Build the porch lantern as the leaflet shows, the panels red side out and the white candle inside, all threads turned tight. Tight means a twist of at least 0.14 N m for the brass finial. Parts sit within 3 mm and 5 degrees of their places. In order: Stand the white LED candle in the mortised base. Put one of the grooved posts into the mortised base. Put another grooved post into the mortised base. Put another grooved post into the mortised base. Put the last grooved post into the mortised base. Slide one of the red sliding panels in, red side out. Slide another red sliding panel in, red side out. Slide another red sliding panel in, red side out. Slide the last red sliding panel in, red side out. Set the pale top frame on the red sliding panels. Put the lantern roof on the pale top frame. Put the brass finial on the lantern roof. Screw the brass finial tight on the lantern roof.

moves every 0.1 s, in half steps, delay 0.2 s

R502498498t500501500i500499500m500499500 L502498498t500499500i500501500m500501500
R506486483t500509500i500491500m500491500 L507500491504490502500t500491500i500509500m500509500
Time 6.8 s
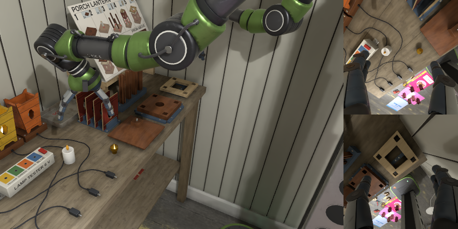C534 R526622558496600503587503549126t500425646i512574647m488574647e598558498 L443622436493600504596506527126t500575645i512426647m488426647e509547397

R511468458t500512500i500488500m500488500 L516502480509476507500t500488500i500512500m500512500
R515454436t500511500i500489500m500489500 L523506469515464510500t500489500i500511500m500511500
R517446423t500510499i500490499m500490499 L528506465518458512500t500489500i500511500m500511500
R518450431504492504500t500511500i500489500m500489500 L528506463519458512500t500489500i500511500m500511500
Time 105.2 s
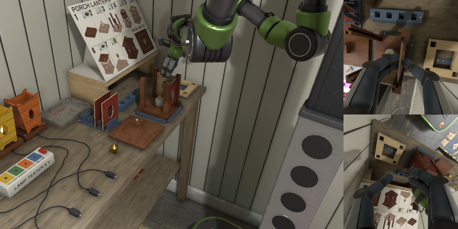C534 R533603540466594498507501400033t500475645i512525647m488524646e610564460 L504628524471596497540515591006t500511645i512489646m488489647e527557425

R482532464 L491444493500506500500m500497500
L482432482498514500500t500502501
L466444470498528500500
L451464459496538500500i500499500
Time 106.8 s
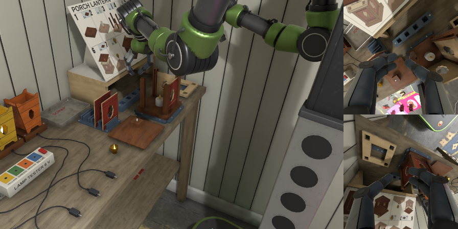C534 R530610533466594498508500400033t500475645i512525647m488524646e615563459 L471615500475596515593519531016t500517646i512484646m488484647e515560414

L440514451496546500500
L438516453496546500500
L438518453496546500500
L440522453494548501500
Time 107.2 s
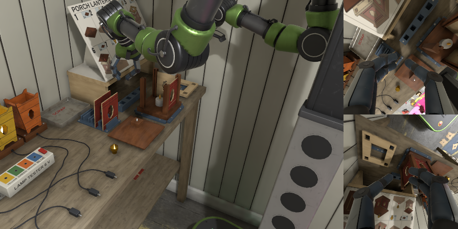C534 R530610533466594498508500400033t500475645i512525647m488524646e615563459 L460618493480596520598520504016t500517646i512484646m488484647e509558414

L442524454496546500500
L445524458496544500500
L451522461496540500500
L460518468496532500500
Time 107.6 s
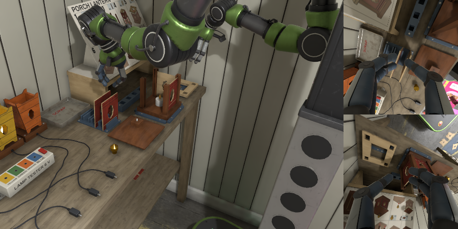C534 R530610533466594498508500400033t500475645i512525647m488524646e615563459 L450622485486596522595520477016t500517646i512484646m488484647e502555416

L477512478498520500500
L491506489498510500500
hold
hold
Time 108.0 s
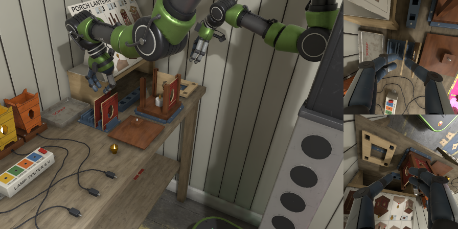C534 R530610533466594498508500400033t500475645i512525647m488524646e615563459 L444625481489597523591519462016t500517646i512484646m488484647e498552418

hold
hold
L500516500495502495500
L502532502490506487500
L502540500488506487500
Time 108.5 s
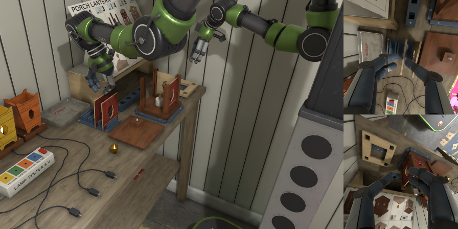C534 R530610533466594498508500400033t500475645i512525647m488524646e615563459 L445625481489597522590519462016t500517646i512484646m488484647e497552418

L502536500
L504524498
hold
hold
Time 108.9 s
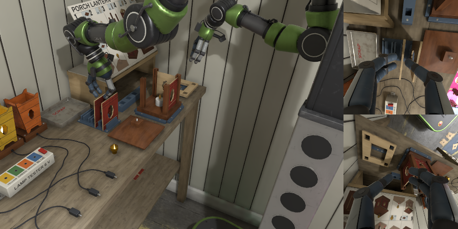C534 R529610533466594498508500400033t500475645i512525647m488524646e615563459 L445632482496598517590511458016t500517646i512484646m488484647e491546424

hold
L502500498
Lt500501500
hold
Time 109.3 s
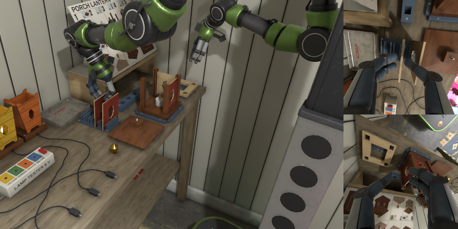C534 R530610532466594498508500400033t500475645i512525647m488524646e615563459 L445632482496598517590511458015t500516645i512484646m488484647e491546424

Lt500502500
Lt500496500i500504500m500505500
hold
Lt500496500i500504500m500505500
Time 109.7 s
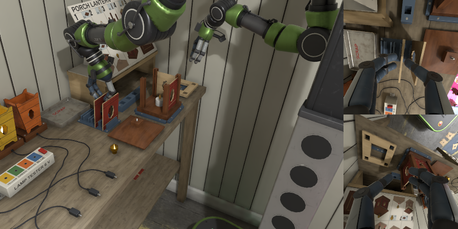C534 R530610533466594498508500400033t500475645i512525647m488524646e615563459 L445633482496598517590511458014t500516645i512485646m488485647e491546424

Lt500495500i500504500m500505500
Li500504500m500505500
Lt500496500i500504500m500505500
Lt500501500i500504500m500501499
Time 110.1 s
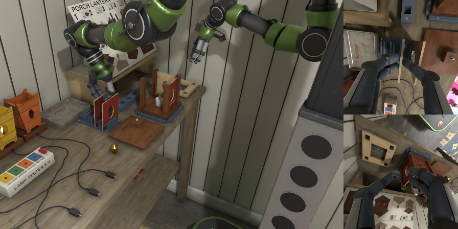C534 R530610532466594498508500400033t500475645i512525647m488524646e615563459 L445633482496598517590511458003t500510645i512490646m488491647e491546424

Lt500501500i500505500m500500499
Lt500496498i500501499m500504498
Lt500489495i500504497m500509497
Lt500484492i500508495m500512495
Lt500484492i500511495m500513494
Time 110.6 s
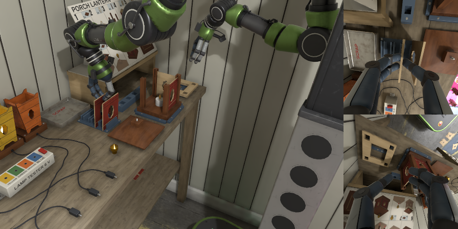C534 R530610533466594498508500400033t500475645i512525647m488524646e615563459 L445633482496598517590511458000t500510645i512492646m488492646e491546424

L502492498t500485493
L502482498m500513494
L502468498
L502450498
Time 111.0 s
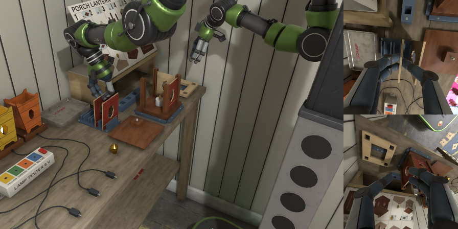C534 R530610533466594498508500400033t500475645i512525647m488524646e615563459 L445632482496598517590511458000t500508644i512492646m488493646e492546424

L502448498
L502464498
L504484498
hold
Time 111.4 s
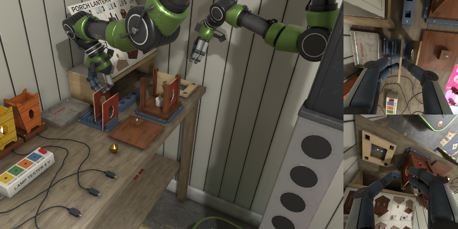C534 R530610532466594498508500400033t500475645i512525647m488524646e615563459 L445624481496598517590511458000t500508644i512492646m488493646e494549422

hold
hold
L506490499509510509500
L514484498516520520500
L520478498521528528500
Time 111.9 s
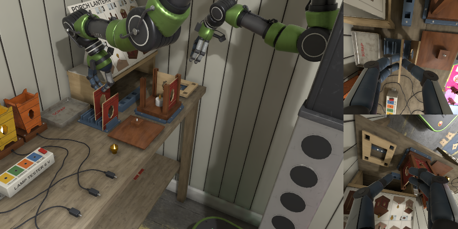C534 R530610533466594498508500400033t500475645i512525647m488524646e615563459 L445624482496598517590511458000t500508644i512492646m488493646e494549421

L522474499522530530500
L522474499519534528500
L520474502515538526500
L520476502511540525500t500486494m500514494
